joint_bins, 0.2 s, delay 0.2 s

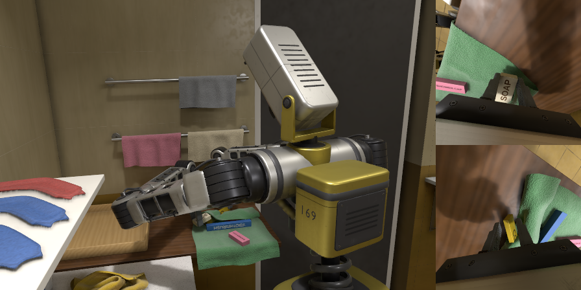R joints 80 -2 -89 44 85 -91 -67, 533 -13 46, -11 -5 -99, -91 -39 12, 32. L joints 61 39 -67 98 73 -88 -28, 459 142 46, 2 -17 -98, 99 15 0, 35. Torso joints 411. Base. Camera -528 501 571, 89 -41 -23, -42 -91 -3

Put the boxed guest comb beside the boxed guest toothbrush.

126 128 128 127 127 130 127 74 128 128 128 128 128 128 128 68 128 128 128 128
